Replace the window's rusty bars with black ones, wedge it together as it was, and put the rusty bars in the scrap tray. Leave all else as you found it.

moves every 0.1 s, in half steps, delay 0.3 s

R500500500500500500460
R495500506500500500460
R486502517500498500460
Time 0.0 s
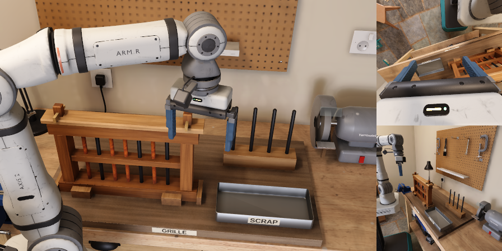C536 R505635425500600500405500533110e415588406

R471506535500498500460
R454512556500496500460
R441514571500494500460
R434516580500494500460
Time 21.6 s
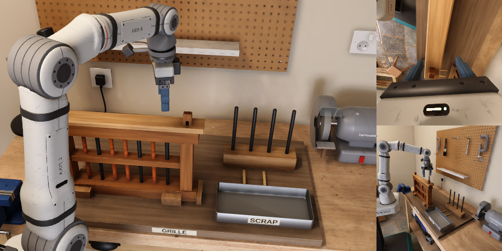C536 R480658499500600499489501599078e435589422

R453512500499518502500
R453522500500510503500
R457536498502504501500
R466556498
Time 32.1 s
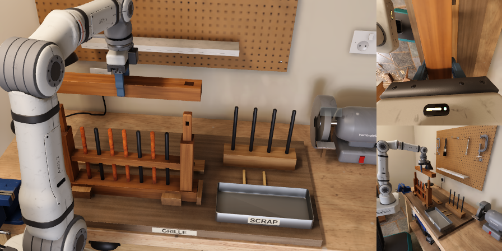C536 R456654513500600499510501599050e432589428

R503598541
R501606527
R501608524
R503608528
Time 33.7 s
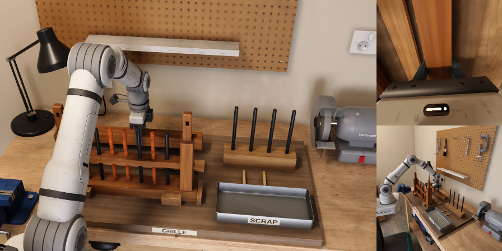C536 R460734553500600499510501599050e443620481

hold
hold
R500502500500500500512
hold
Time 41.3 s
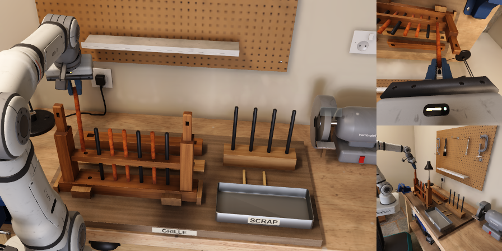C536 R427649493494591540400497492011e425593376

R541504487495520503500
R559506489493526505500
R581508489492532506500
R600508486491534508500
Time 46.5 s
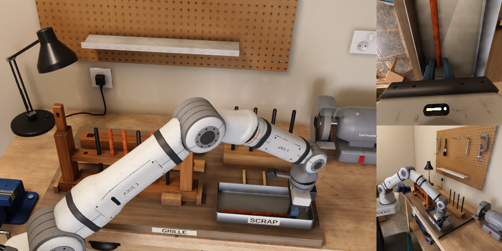C536 R576738469493600501510500600018e505633441

R497446500500500500512
R492446504500496497500
R484450510502490494500
R473436517505482491500
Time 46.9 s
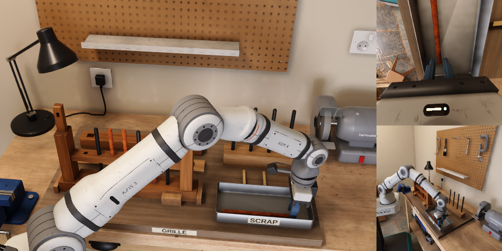C536 R576731469493600501510500600018e502629440

R464418522505476488500
R457406527506474487500
R455406530506472487500
R454410537506470484500
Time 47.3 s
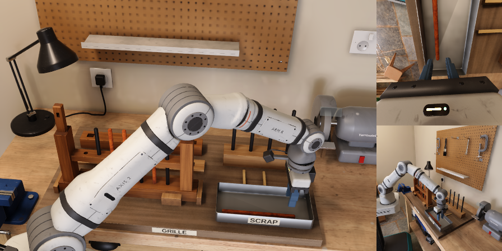C536 R572718472499600502500498600030e493618438

R453416547506468484500
R450424560507468485500
R451434571507468485500
R451450581506468484500
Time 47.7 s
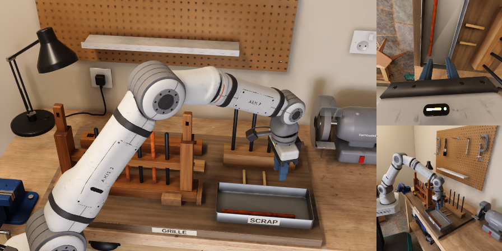C536 R563700478508599507481495598030e481608437

R452462590507468482500
R454478597507468485500
R459488601507470485500
R460494602507472485500
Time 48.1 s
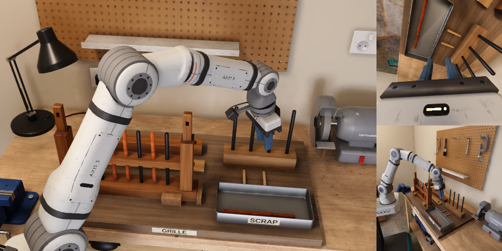C536 R553686493518597514457495590030e469601437

R460498599506472487500
R467500584506476489500
R478502565505480491500
R487504544504486493500
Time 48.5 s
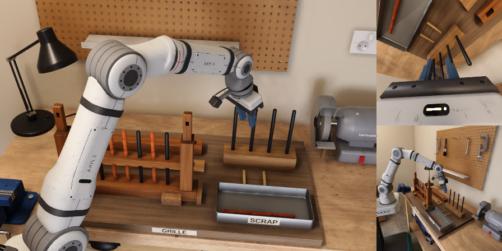C536 R542682518525594525435498576030e462601444

R493510531504492495500
R497524529
R503534528
R508534522500498500500
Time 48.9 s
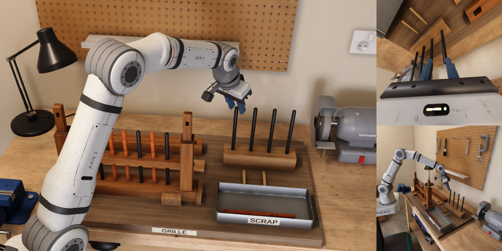C536 R539683530528591530426500567030e462602448

R507528514
R506514505
R502506501
hold
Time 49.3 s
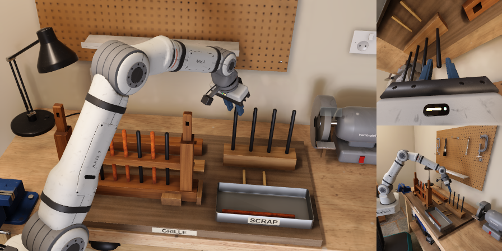C536 R539690536527591531425500566030e465606453

hold
R498498499500500500470
hold
hold
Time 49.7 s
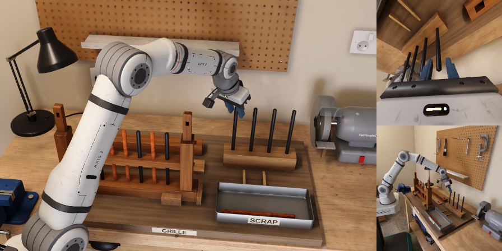C536 R540692537527591532425500566030e465607453

hold
hold
hold
R500498500
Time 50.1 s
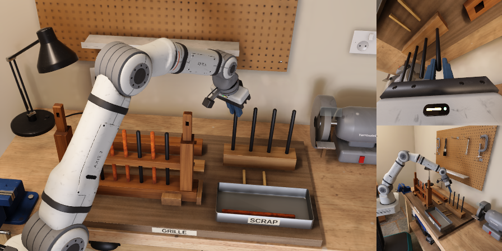C536 R539691536527591532425500566012e465606453

R500486500
R500470500
R500444500
R498426499
R492426494
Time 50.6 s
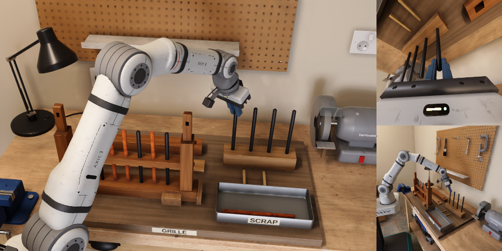C536 R540690537527591531425500566011e465606453

R486442489
R479462485500496500500
R471474481500490500500
R451474468500484500500
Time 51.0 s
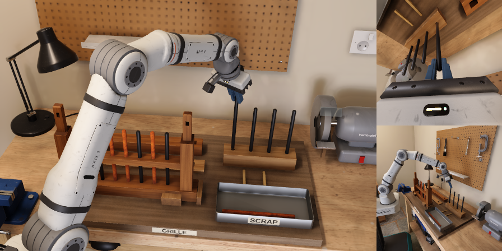C536 R538676536527591531425500566011e462603449

R431466451500478500500
R416460444500476500500
R410460446500476500500
R402466455500476500500
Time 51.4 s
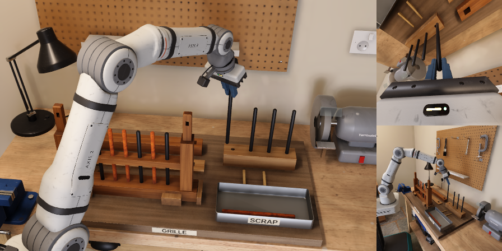C536 R530670530524591534419500559011e454596440

R394470465500476500500
R390476477500474500500
R388482488499470502500
R387486495499470502500
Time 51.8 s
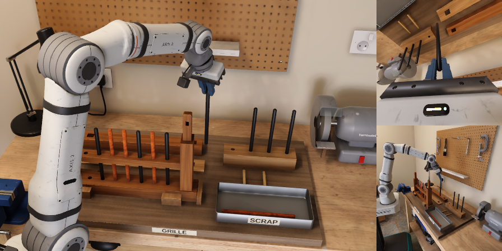C536 R513663521519591538411500545011e443591429

R385488498500472500500
R383488500500474500500
R382488501499474502500
R384488503499474502500
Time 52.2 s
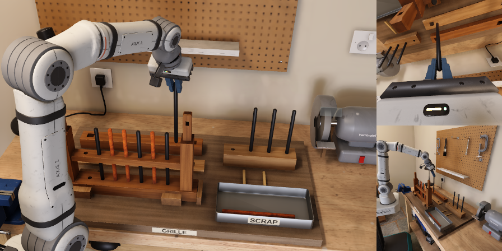C536 R485658518510591541403500523011e430588415

R385488501500474500500
R383488500502474501500
R386488500502474501500
R400492498499476502500
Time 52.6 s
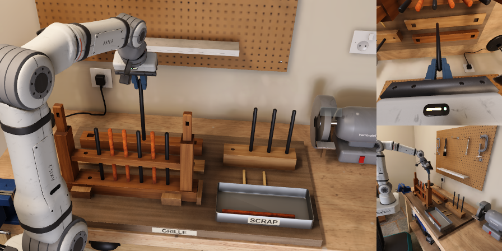C536 R460656518502591542400500504011e426588407

R419494495499478502500
R439496489500484500500
R453498479500492500500
R458500457
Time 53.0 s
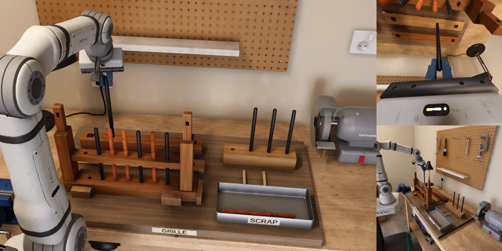C536 R438654518494591541401500486011e426588403

R460504439
R470504442
R483504460
R493504484
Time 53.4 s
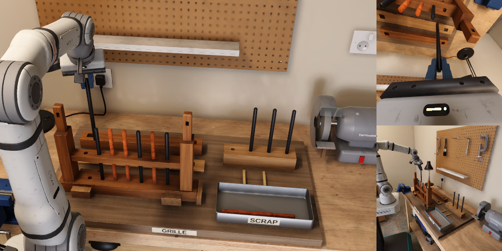C536 R428654513492591541402500481011e426588397

R498500496500498500500
hold
hold
R500508500
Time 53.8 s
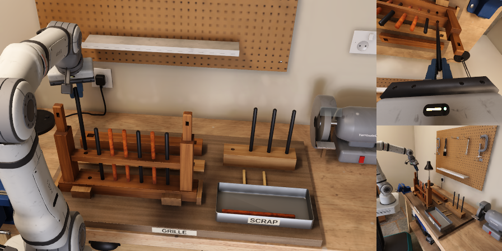C536 R424656504492591541402500481011e427590388

R501516498
R501522498
R500524500
R500538500
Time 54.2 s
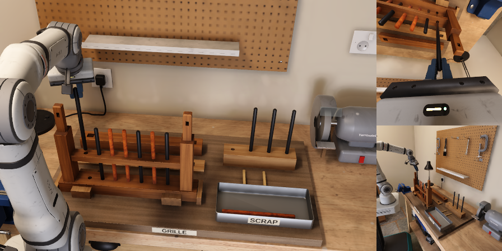C536 R424657504492591541402500480011e427590388

R500556500
R500574500
R500582500
R500572500
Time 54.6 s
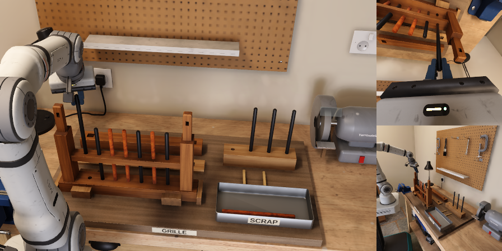C536 R424664503492591541402500480011e427589390

R500554500
R500542497
R500534497
R500528500
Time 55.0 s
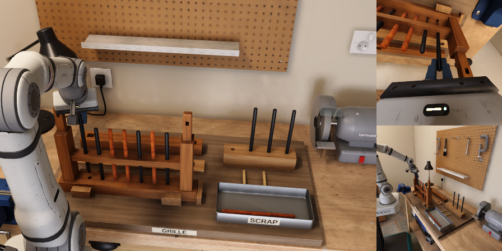C536 R424680504492591541402500480011e427588396

R500522500
R500512500
hold
hold
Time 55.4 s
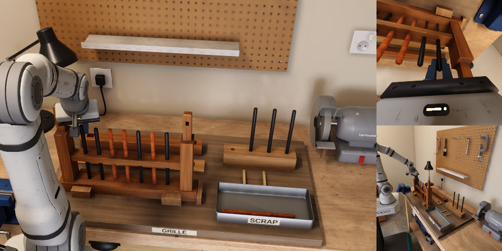C536 R424687503492591541402500480011e427588399

R500504500499500502510
hold
hold
hold
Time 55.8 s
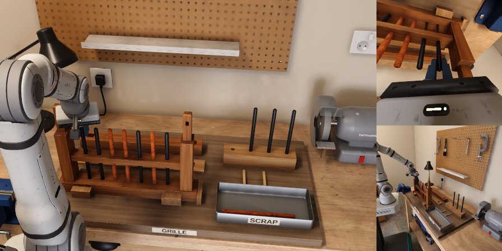C536 R424688503492591541402500480011e427588400

R500498500
R502488494
R503476490
R505460481
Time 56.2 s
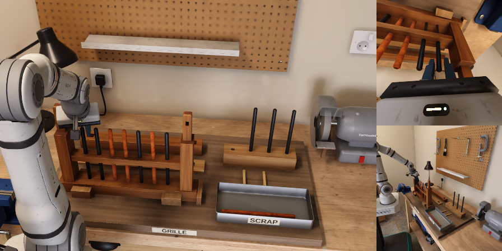C536 R424689503491591541402500480021e427588400

R508452478500502500504
R511464483500504500500
R512482492500508500500
R514492499500516500500
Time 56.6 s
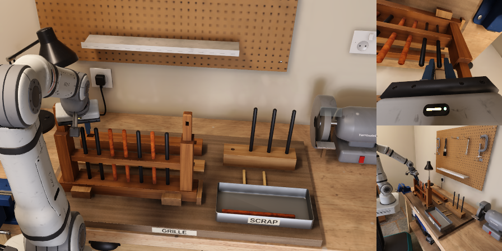C536 R425683501491591541402500480021e426589392

R517494498500524500500
R523496498500530500500
R527500499500534500500
R530500499498536499500
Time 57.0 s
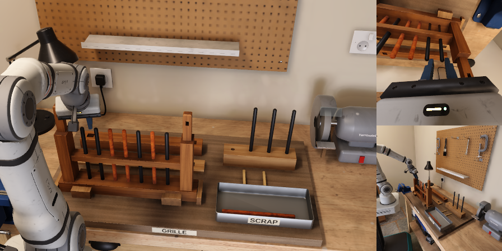C536 R427679499494591542401500487025e426590389

R531500500498538499500
R531500500500538500500
R530500499501536498500
R525500498501536498500
